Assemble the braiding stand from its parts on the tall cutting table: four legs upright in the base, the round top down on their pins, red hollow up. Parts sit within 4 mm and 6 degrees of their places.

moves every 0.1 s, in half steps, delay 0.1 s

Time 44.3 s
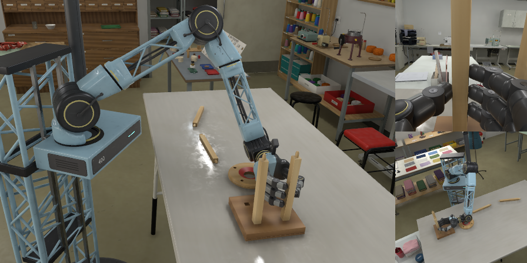C526 R564657477517499401401501483016t500478676i530516678m500518678r470519678e502557575

R499500502t500501500i500499500m500499500r500500501
R498498506t500499500i500501500m500501500r500501500
R497500512
R495500526t500500499i500501499m500501499r500501499
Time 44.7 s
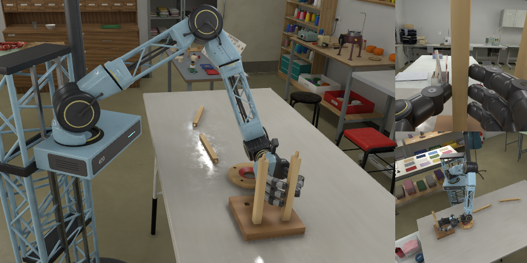C526 R564657477517500401401501483020t500476676i530518679m500519678r470520678e501557575

R491500541502500501500t500499500i500501500m500501500
R484500562510504503500t500496500i500505500m500505500r500505500
R473502578521506506500t500492500i500511500m500510500r500508500
R464502592535508509500t500489500i500513500m500512500r500511500
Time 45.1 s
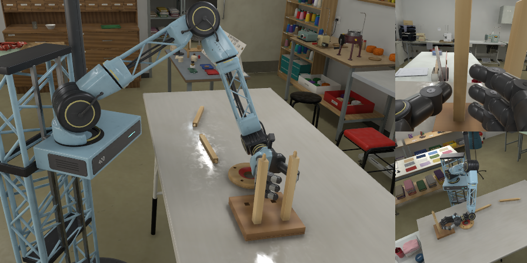C526 R561657488516505401401500484025t500474676i530521679m500522678r470523678e499554578

R455502600544508512500t500488500i500513500m500512500r500511500
R449502607550508513500t500492500
R446502610552506514500t500496500m500504500
R444502609552504514500t500499500
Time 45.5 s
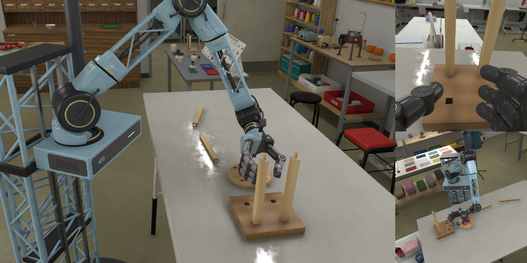C526 R552659509510536407401497488049t500462676i530535679m500535678r470535678e487537575

R444502609552502514500
R444502609550500513500
R444502611550500513500
R444500611549498511500
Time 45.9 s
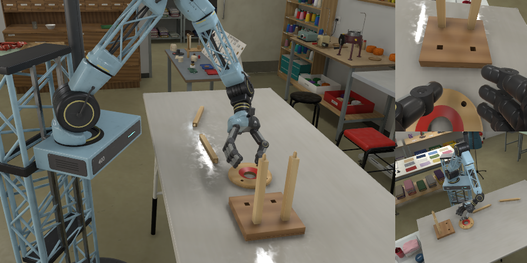C526 R540660533506566425401493486050t500462676i530536679m500535678r470536678e474521566

R444500609549498511500
R444500609549496509500
R444500609547496508500
R443498609546496506500
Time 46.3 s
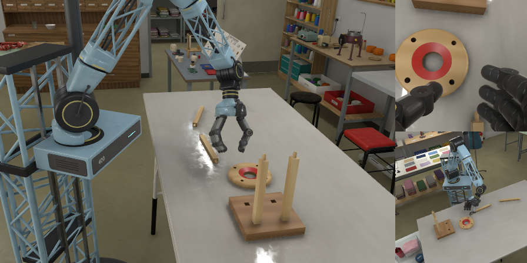C526 R529661557503587451402492481050t500462676i530536679m500535678r470536678e463512558

R443500609546496506500
R443500609546496506500
R444502605546498506500
R451506593540500504500
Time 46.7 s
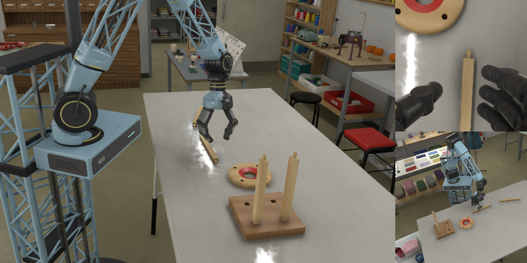C526 R517662580501598479403496476050t500462676i530536679m500535678r470536678e455506552

R462510573532500502500
R475516547522500502500
R488520524
R496516509506500502500
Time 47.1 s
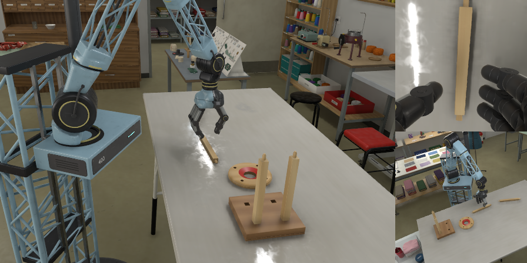C526 R510664594500600498403500476050t500462676i530536679m500535678r470536678e454505548

R498508501504500501500
hold
hold
R502510501t500502500i500497499m500498500r500499500
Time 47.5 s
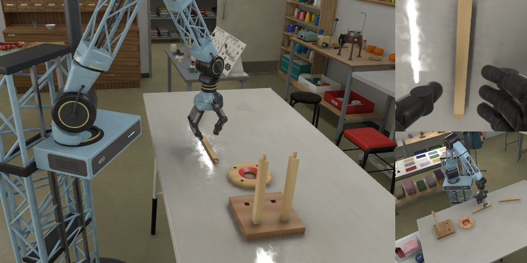C526 R509666595500600500403500476050t500462676i530536679m500535678r470536678e455505548

R500522500t500505500i500494499m500495500r500495500e513508514
R501530498t500505500m500495500
R498532499t500506500i500495500m500495500r500495500
R501534498t500506500i500496500m500495500r500495500
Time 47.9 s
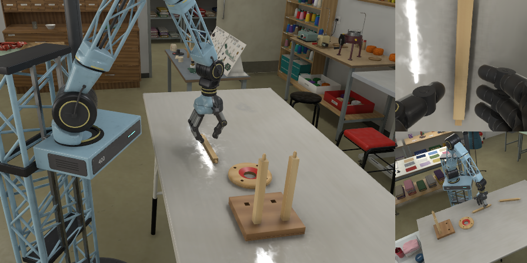C526 R509670595500600500403500476042t500466676i530531678m500531678r470531678e458507550

R501534498t500505500i500496500m500495500r500495500
R500530500t500505500i500496500m500495500r500495500
R498526499t500505500i500496500m500495500r500495500
R501520498t500505500i500496500m500495500r500495500
